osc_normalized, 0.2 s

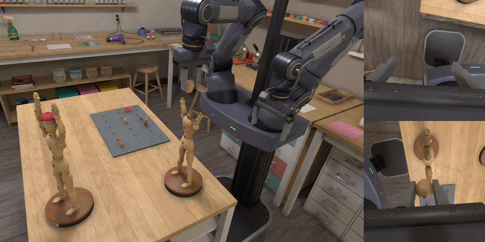R 451 69 393, -1 -1 -100, 100 -8 0, 32. L 240 256 265, 0 0 -100, 0 -100 0, 110. Base. Camera 919 642 707, -53 -67 -52, -81 58 7

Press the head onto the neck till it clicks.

[0.074, 0.138, -0.031, 0.000, 0.000, 0.000, 1.00, 0.002, 0.002, -0.001, 0.000, 0.000, 0.000, -1.00, 0.000, 0.000, 0.000]
